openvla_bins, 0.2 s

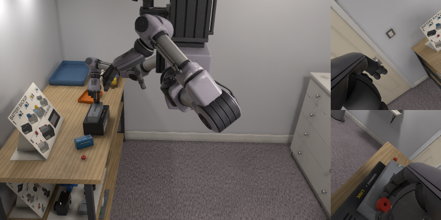R -424 -61 1986, -5 87 50, 5 50 -87, 20, tips 16 30 123, 22 67 126, 5 64 125, -12 43 56, -28 40 51. L -133 -82 1053, -4 87 50, 100 3 2, 96, tips 15 12 123, 26 -105 124, 5 -106 125, -16 -106 122, -40 -102 103. Base. Camera 1099, 4 -87 -50

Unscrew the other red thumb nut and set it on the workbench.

128 128 128 126 195 166 68 128 125 128 128 132 128 128 132 128 128 128 128 128 128 128 128 128 128 128 128 128 255 128 128 128 128 128 128 128 128 128 128 128 128 128 128 128 128 128 128
